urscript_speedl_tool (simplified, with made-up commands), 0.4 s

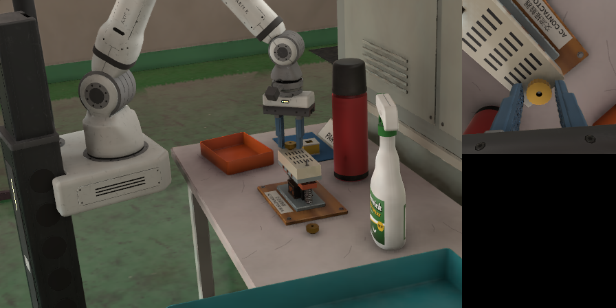R 92 625 1690, -1 100 0, -92 -1 38, 34. Camera 1553, -3 36 93, 100 8 0

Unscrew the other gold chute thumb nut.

speedl(in_tool([0.000, 0.000, 0.000, 0.01, 0.00, 2.08]), a=5)
rq_move(177)
